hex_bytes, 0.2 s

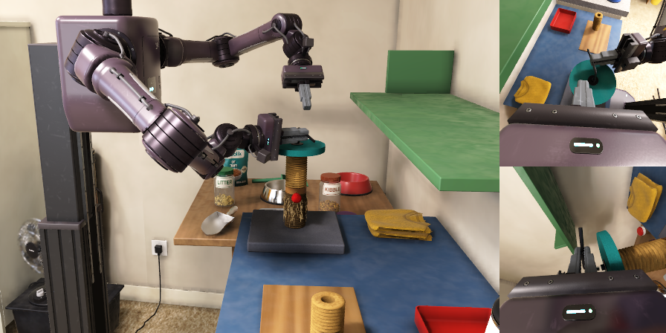R 135 257 1258, 93 0 37, -8 98 19, 6. L 155 196 1362, 8 72 -69, -99 0 -12, 0. Base. Camera 556, 0 26 96, 100 0 0

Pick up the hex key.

80280E816800800800FFE800800800800800800FFF800800800
